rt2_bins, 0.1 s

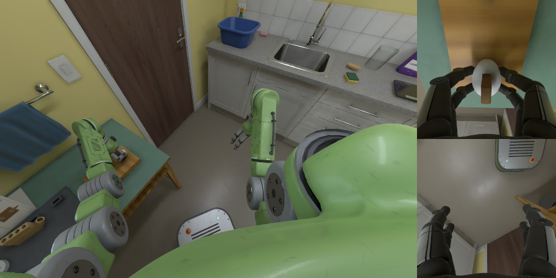R 381 -342 218, 0 0 -100, 0 100 0, 126, tips 18 -74 147, 18 74 147, -18 74 147, -18 -74 147. L 619 328 83, 0 0 -100, 81 59 0, 41, tips 19 29 146, 18 -28 146, -18 -29 146, -18 29 146. Base. Camera 99 -25 805, 51 -20 -84, -36 -93 0

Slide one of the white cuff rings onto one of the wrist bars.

0 128 128 128 128 128 128 0 128 128 128 128 128 128 128 128 128 128 128 128 128 128 128 128 128 128 168 128 133 129 128 120 130 128 120 130 128 136 130 128 128 128
